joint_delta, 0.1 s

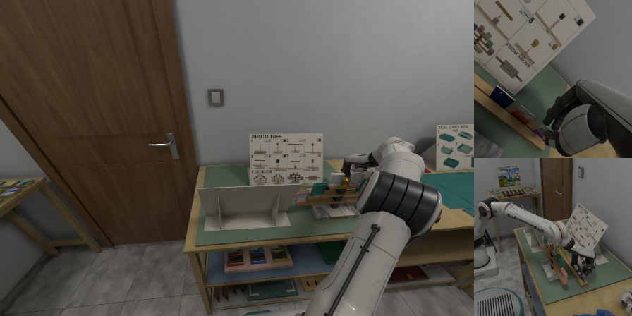R joints 49 36 67 13 56 -79, 620 -514 85, -1 -17 -99, 100 -2 0, 7, tips 21 52 176, 34 80 178, 9 80 178, -14 57 94, -30 55 85. Torso joints 387. Base. Camera 31 146 636, 84 -8 -53, -9 -100 0

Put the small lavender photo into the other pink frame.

R500500500500499500493t500504500i500494500m500495500r500500500l500500500
